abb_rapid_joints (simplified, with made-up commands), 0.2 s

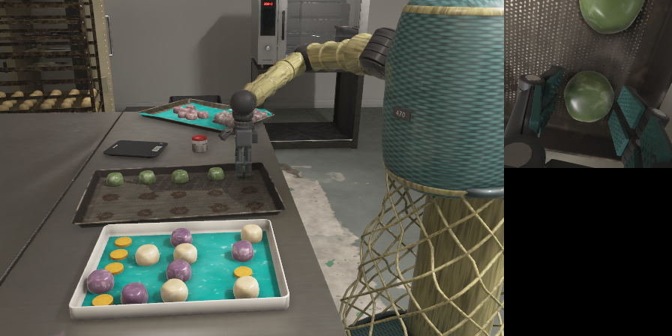R joints 125 102 35 133 71 80 -122, 417 -489 36, 0 0 -100, -37 -93 0, 64. Torso joints 689. Base. Camera 1046 842 614, -41 -83 -37, -90 44 1
MoveAbsJ [125.0,101.9,35.3,132.7,71.2,80.1,-122.5], v10, fine, tool0;
g_MoveTo 63.8;
Set_torso [688.8];
Set_base [0.0,0.0,0.0];

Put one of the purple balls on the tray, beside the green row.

MoveAbsJ [126.1,102.8,39.2,134.1,74.0,84.4,-122.7], v200, fine, tool0;
Set_base [0.1,0.0,0.0];
